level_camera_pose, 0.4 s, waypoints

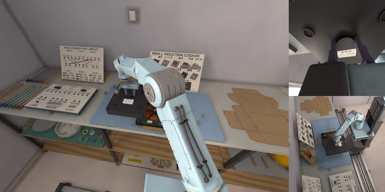R -107 457 535, 0 100 0, 99 0 -16, 39. Base. Camera 599, 0 67 74, 100 0 0
R473614384500600500599500484039 B500500500

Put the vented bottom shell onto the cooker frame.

R507616379500600500599500483031
